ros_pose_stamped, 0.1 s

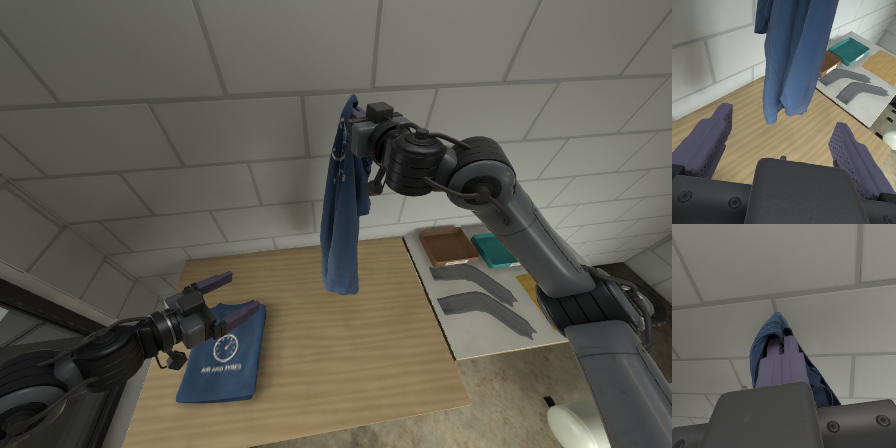R 696 -116 839, 98 19 -8, 19 -98 0, 3. L 490 167 563, 59 -70 -41, -77 -64 0, 94. Base. Head -8 48. Camera 238 -11 1038, 66 -9 -74, -14 -99 0
right_pose: {position: {x: 0.6958, y: -0.1163, z: 0.8391}, orientation: {x: -0.733, y: -0.070, z: -0.674, w: 0.063}}
right_gripper: {position: 0.0029}
left_pose: {position: {x: 0.4900, y: 0.1668, z: 0.5633}, orientation: {x: 0.759, y: -0.356, z: 0.494, w: 0.228}}
left_gripper: {position: 0.0940}
base: {forward: 0.0000, left: 0.0000, turn_left: 0.000}
head: {pan: -0.141, tilt: 0.839}

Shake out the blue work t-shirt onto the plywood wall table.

right_pose: {position: {x: 0.6887, y: -0.1139, z: 0.8390}, orientation: {x: -0.730, y: -0.102, z: -0.670, w: 0.090}}
right_gripper: {position: 0.0000}
left_pose: {position: {x: 0.4905, y: 0.1686, z: 0.5666}, orientation: {x: 0.755, y: -0.362, z: 0.493, w: 0.237}}
head: {pan: -0.142, tilt: 0.842}
